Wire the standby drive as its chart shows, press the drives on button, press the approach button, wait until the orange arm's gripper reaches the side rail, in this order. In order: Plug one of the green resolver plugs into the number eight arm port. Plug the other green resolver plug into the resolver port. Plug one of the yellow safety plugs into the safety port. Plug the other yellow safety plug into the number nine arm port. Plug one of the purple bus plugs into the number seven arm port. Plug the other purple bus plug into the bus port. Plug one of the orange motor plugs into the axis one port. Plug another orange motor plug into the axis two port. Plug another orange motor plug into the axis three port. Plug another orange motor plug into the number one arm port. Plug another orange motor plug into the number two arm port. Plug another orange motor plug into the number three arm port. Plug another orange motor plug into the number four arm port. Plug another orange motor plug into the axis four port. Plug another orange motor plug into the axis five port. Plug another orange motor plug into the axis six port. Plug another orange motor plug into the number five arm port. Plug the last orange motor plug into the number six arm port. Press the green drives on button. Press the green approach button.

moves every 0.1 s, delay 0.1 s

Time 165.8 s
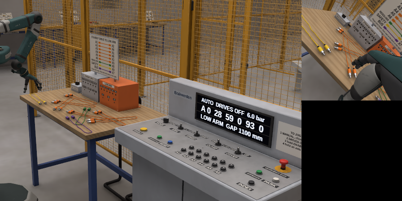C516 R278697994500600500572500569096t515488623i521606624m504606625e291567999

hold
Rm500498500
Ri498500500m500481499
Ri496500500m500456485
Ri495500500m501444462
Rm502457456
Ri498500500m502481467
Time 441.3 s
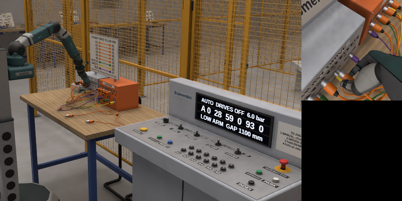C516 R364707999480571567559564450004t522533624i515561625m507544563e320583999

R501500499507501495500
R501500499511502492500
R500500499508501494500
R500500500t498523491i505475489
hold
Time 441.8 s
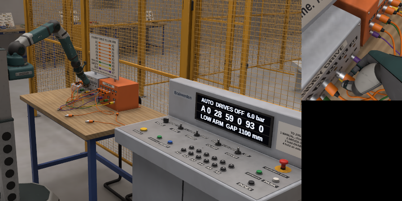C516 R364707999487565575563564456005t519533624i515561625m507544563e320582999

hold
R501499501499506505500
R501499501497511509500
R501499501497508507500
hold
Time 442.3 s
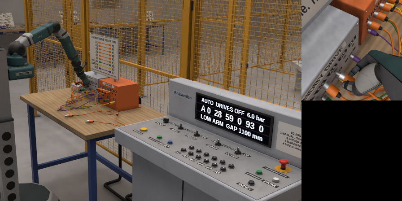C516 R365707999489565575555567450005t518533624i515561625m507544563e320582999

hold
hold
R500500500499503502500
R500500500498505504500
R501499501499504503500t499523491i505474489
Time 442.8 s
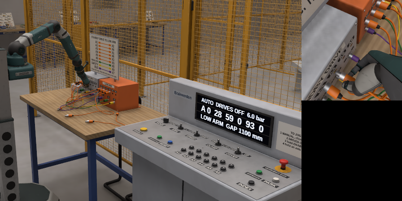C516 R365707999490566574550568447005t517533624i515561625m507544563e320582999

R503500502
R504500502500500500500
R504500502
hold
hold
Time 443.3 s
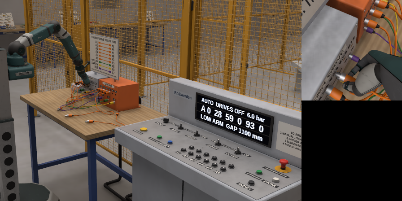C516 R366707999491567574547568444005t515533624i515561625m507544563e320584999

hold
R499500500
R497500498
R495500497
R495500496
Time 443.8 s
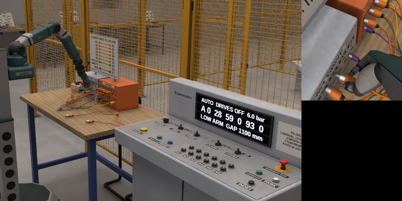C516 R366707999491567574547568444005t514533624i515561625m507544563e320583999

hold
hold
hold
R501499501499506504500
R502498501498511507500
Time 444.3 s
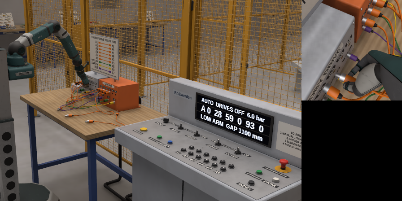C516 R365707999491567574546569443005t514533624i515561625m507544563e319582999

R501499501498508505500
hold
hold
hold
R502500501501500499500
R503500502
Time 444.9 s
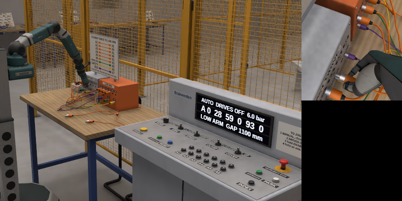C516 R365706999494568573536570438005t514533624i515561625m507544563e319583999

R504500502501501499500
R504500502
R503500502500500500500
hold
Rt504523491
